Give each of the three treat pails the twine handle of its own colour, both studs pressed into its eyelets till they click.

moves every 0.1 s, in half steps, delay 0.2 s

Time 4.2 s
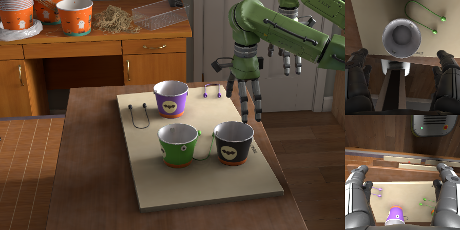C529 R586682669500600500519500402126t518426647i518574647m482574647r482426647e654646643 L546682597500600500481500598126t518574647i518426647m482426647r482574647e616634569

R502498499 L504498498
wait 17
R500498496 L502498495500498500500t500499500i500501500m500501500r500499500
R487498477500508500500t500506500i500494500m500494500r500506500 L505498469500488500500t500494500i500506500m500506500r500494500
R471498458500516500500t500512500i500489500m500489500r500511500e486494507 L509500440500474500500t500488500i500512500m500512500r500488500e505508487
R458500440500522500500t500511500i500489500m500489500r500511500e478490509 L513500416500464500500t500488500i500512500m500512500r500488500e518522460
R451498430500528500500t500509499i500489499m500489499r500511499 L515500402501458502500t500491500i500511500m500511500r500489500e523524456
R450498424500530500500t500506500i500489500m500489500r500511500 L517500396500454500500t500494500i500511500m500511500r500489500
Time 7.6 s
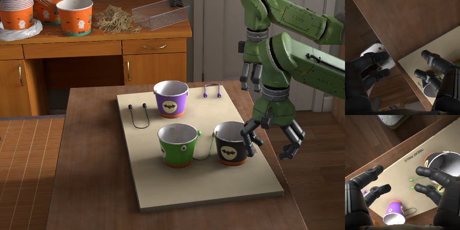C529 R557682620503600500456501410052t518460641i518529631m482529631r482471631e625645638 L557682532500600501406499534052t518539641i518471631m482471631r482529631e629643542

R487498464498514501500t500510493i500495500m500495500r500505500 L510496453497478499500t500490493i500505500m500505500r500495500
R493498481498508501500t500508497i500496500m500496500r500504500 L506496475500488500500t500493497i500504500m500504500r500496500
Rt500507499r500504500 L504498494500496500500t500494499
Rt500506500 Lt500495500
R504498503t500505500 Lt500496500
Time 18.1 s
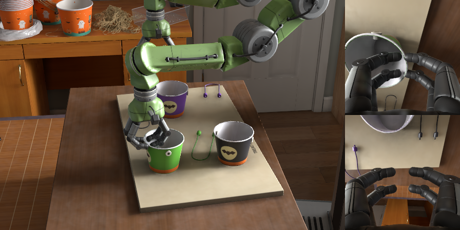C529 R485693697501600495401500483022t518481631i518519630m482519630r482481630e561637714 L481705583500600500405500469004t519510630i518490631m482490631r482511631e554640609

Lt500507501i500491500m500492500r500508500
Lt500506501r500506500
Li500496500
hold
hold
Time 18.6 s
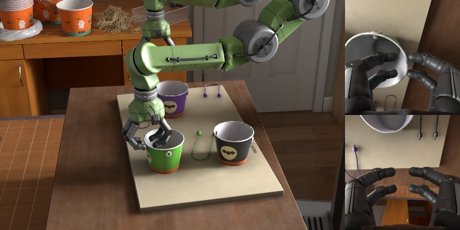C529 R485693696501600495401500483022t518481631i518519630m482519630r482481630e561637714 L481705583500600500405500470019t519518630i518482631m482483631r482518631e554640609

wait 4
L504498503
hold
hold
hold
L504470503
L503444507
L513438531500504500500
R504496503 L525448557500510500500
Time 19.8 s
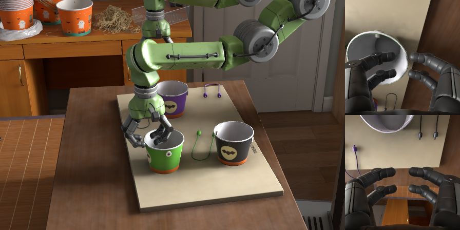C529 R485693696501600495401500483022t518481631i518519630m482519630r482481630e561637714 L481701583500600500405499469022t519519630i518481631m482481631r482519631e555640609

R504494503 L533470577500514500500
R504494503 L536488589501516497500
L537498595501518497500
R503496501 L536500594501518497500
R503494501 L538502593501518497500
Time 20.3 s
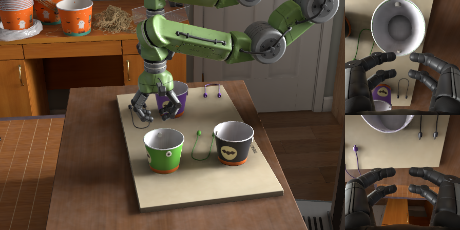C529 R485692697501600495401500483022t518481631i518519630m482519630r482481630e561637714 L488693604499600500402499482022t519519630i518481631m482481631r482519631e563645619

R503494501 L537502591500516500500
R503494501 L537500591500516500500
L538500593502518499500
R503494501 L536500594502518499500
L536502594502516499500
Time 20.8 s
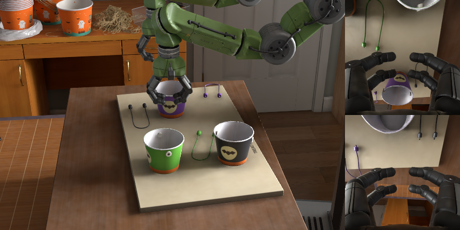C529 R485691697501600495401500483022t518481631i518519630m482519630r482481630e560636714 L497693629499600500400499498022t519519630i518481631m482481631r482519631e573650628

R501496502 L535500592502516499500
R501496502 L536500589502516499500
R503496501 L536502583502516499500
L530502572500514500500
R503506501 L522508554500510500500
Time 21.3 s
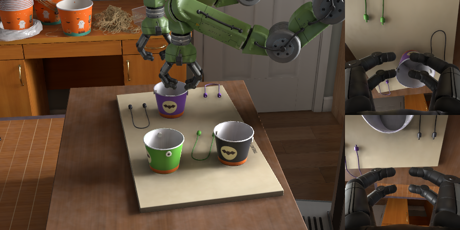C529 R485690697501600495401500483022t518481631i518519630m482519630r482481630e560636714 L506694653500600500401500513022t519519630i518481631m482481631r482519631e579652635

R503512501 L515514535502506499500
R503510501 L509512518
hold
hold
hold
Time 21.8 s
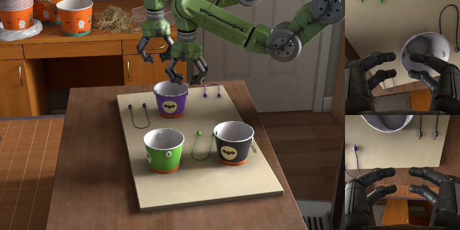C529 R485692697501600495401500483022t518481631i518519630m482519630r482481630e560637714 L509696662500600500402500518022t519519630i518481631m482481631r482519631e580652637

hold
hold
L502500499
hold
hold
L502498499
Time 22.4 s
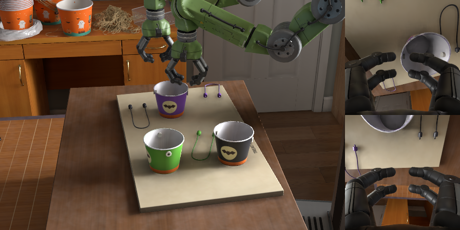C529 R485692697501600495401500483022t518481631i518519630m482519630r482481630e560637714 L509696661500600500402500518022t519519630i518481631m482481631r482519631e580653637

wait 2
L503510501
L503522501
L501530502
L501530502
L503526501
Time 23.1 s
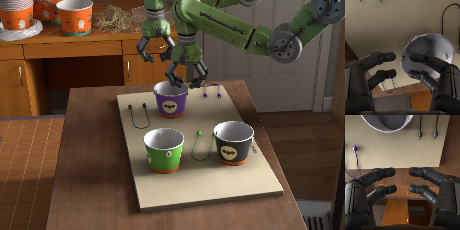C529 R485692697501600495401500483022t518481631i518519630m482519630r482481630e560637714 L509700661500600500402500518022t519519630i518481631m482481631r482519631e581653637

L502520499
L502510499
hold
hold
Lt500496500i500503500m500503500r500497500
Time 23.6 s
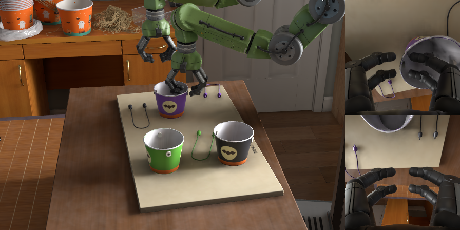C529 R485692697501600495401500483022t518481631i518519630m482519630r482481630e560637714 L509705661500600500402500518022t519519630i518481631m482481631r482519631e581655637

Lt500494500i500505500m500505500r500495500
Lm500505500r500495500
Lt500496500i500505500m500505500r500495500
Li500505500m500505500r500495500
Lt500497500i500505500m500505500r500495500
Lt500497500i500505500m500505500r500495500
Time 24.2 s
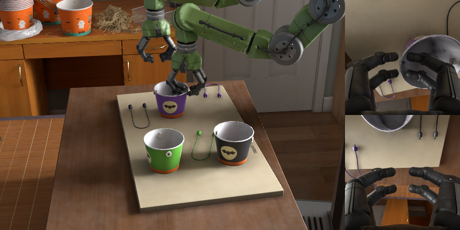C529 R485692697501600495401500483022t518481631i518519630m482519630r482481630e560637714 L509705661500600500402500518012t519513630i518486631m482486631r482514631e582655637

Lt500496500i500505500m500505500r500495500
Lt500501500i500501500m500505500r500497500
Lt500499499i500503498m500503498r500497498
Lt500497497i500506496m500505496r500494496
Lt500494496i500508495m500508494r500491494
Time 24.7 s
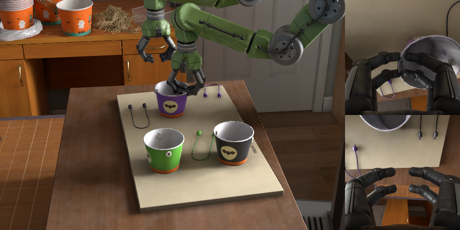C529 R485692697501600495401500483022t518481631i518519630m482519630r482481630e560637714 L509705661500600500402500518004t519511631i518490632m482491632r482509632e582655637

hold
Lt500495497
hold
hold
L516500497t500491495i500513492m500514491r500486491
L532500493t500486490i500521485m500521484r500478483
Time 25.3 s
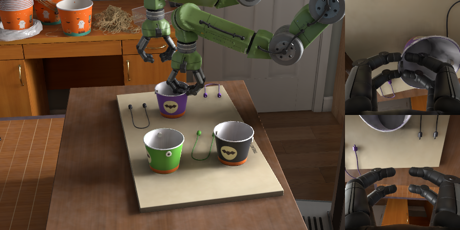C529 R485692697501600495401500483022t518481631i518519630m482519630r482481630e560637714 L509705661500600500402500518003t519511630i518492630m482492630r482509631e582655637

L541498493t500484488i500523482m500524481r500475480
L541498493
L534500492
L526500494t500488491i500518487m500519486r500480486
L514500498t500496497i500507496m500507496r500492496
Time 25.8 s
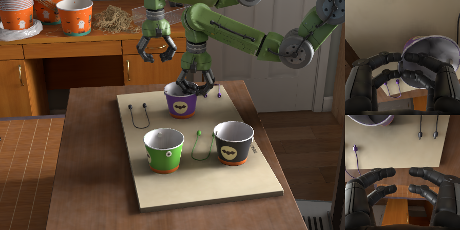C529 R485692697501600495401500483022t518481631i518519630m482519630r482481630e560637714 L517705660499600500402499518002t519510630i518492630m482492630r482509630e589656634

L506500499t500501500i500500501m500500501r500501500
Lt500502500i500499500m500499500
Lt500502500i500498500m500498500r500502500
Lt500502500i500497500m500497500r500502500
Lt500505500i500493500m500493500r500506500
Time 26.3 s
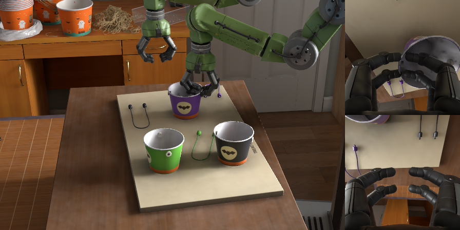C529 R485692697501600495401500483022t518481631i518519630m482519630r482481630e560636714 L520705659500600500402500518005t519512630i518491630m482491631r482510631e592657633

Lt500506500i500491500m500491500r500508500
Lt500505500
hold
Lr500502500
Lm500499500
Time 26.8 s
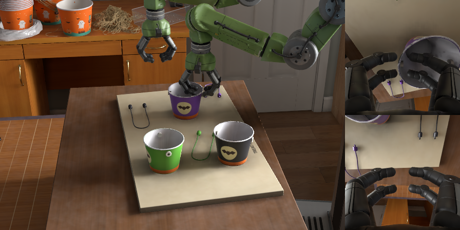C529 R485692697501600495401500483022t518481631i518519630m482519630r482481630e560637714 L520705659500600500402500518021t519519630i518482630m482482631r482518631e591657633

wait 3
L501470502
R503496501 L496442502
R501484506 L475432499498496501500
R502468513 L449432496497492499500
R502458517 L426442498497488499500
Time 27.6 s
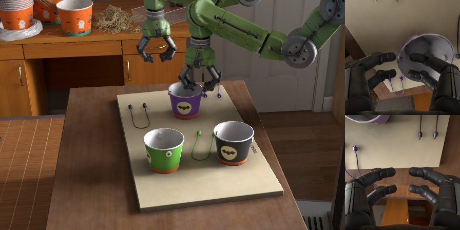C529 R485692697501600495401500483022t518481631i518519630m482519630r482481630e560637714 L519699659500600501402500518022t519519630i518481630m482481631r482519631e590655634

R501452520 L416454501498484501500
R502450517 L412456502498484501500
R503452512 L412452502498484501500
R506452508 L416448505496484502500
R507452505 L417446507496484502500
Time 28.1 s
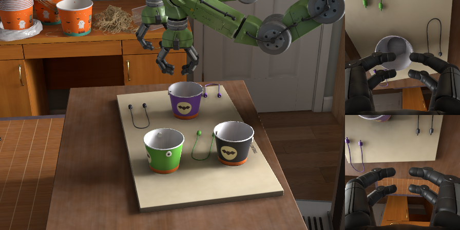C529 R485681701500600495401499483022t518481631i518519630m482519630r482481630e560635716 L500685659500600499400500507022t519519630i518481630m482481631r482519631e570646639

R506454499 L419448512498486501500
R505458493 L420448519499486503500
R502464486499502498500 L427452524497486504500
R501468479 L437456526497488504500
R501474479 L451464524499490503500
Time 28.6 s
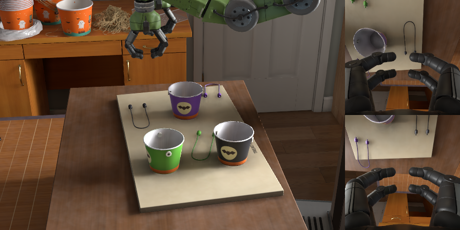C529 R485669701500600495401499483022t518481631i518519630m482519630r482481630e558630716 L477672661502600496400501492022t519519630i518481630m482481631r482519631e548630644

R503480483 L465472519501492502500
L482484513
R504494498
hold
hold
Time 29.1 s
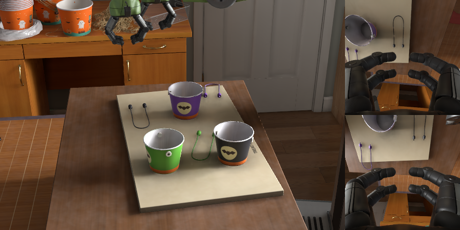C529 R485664697501600495401500484022t518481631i518519630m482519630r482481630e557627714 L463664666502600495401501484022t519519630i518481630m482481631r482519631e536615648

hold
L504498498
R504500500 L504500498
R504508500 L504508498
R504520500e497518499 L504518500e498520501
R503530501e496532500 L504528500e498534501
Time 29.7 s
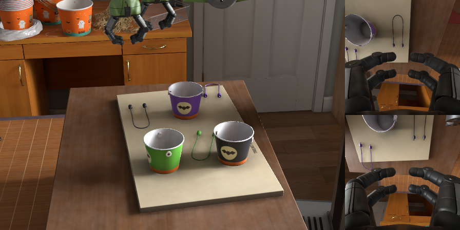C529 R485664697501600495401500484022t518481631i518519630m482519630r482481630e557627714 L463664666501600495401500484022t519519630i518481630m482481631r482519631e536616648

R503540501e496542500 L504540500e498542501
R502544499e496546500 L502546499e498542501
R502554499e497552499 L503554501e500546500
R503554501e498552501 L504554500e500548500
R504546500e498546501 L504546500e500544500
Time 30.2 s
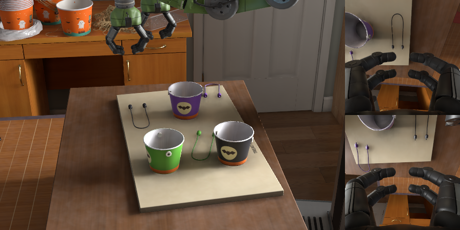C529 R485673697501600495401500484022t518481631i518519630m482519630r482481630e557636714 L464673666501600495401500484022t519519630i518481630m482481631r482519631e536625648

R504542500e498542501 L504540498e498540501
R504540500e497540499 L504538498e498538501
R503540501e497540499 L504540498e498538501
R503538501e496540500 L504538500e498538501
R503538501e496540500 L503540501e498538501
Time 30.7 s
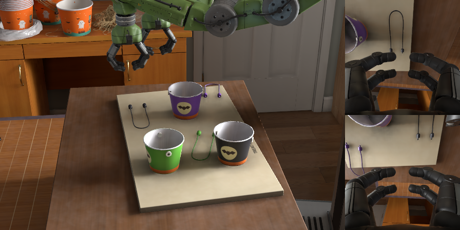C529 R485687697501600495401500484022t518481631i518519630m482519630r482481630e557649714 L464687666501600495401500484022t519519630i518481630m482481631r482519631e536638648

R503538501e497540499 L503540501e498538501
R503540501e497540499 L504540498e498540501
R504542500e497542499 L504540498e500540500
R504542500e497542499 L504540498e498538501
R503538501e497540499 L504538500e498538501
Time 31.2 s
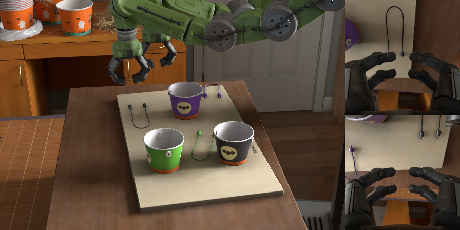C529 R485698697501600495401500484022t518481631i518519630m482519630r482481630e557660714 L464698666501600495401500484022t519519630i518481630m482481631r482519631e536650648

R503540501e496540500 L504540500e498540501
R503538501e496540500 L503540501e498538501
R502538499e497540499 L502538499e498538501
R502532499e496536500 L504532498e498536501
R504524500e496530500 L504524498e498530501
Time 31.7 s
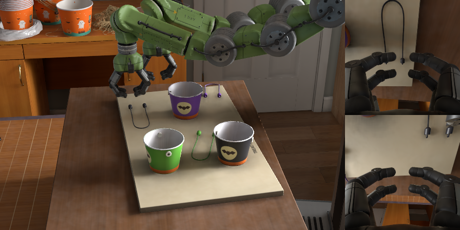C529 R485710697501600495401500484022t518481631i518519630m482519630r482481630e557672714 L464710666501600495401500484022t519519630i518481630m482481631r482519631e536661648

R504512500e496518500 L504512500e498516501
hold
R503498501
hold
hold
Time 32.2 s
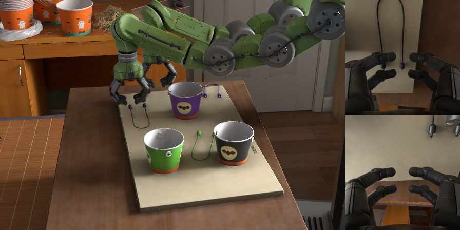C529 R485715697501600495401500484022t518481631i518519630m482519630r482481630e556678714 L464715666501600495401500484022t519519630i518481630m482481631r482519631e536668648

R503488501 L501508502499498503500
R503478501 L501516502
L503512501
R504494500
hold
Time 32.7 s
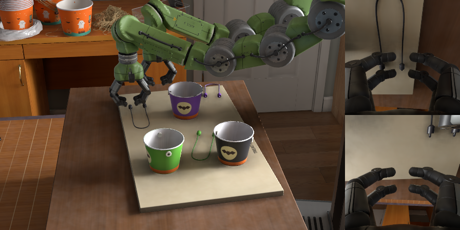C529 R485713697501600495401500484022t518481631i518519630m482519630r482481630e556677714 L463718666500600495401499483022t519519630i518481630m482481631r482519631e537669648

hold
R503498501 L504510500
L507522501
L506526499
L504522500
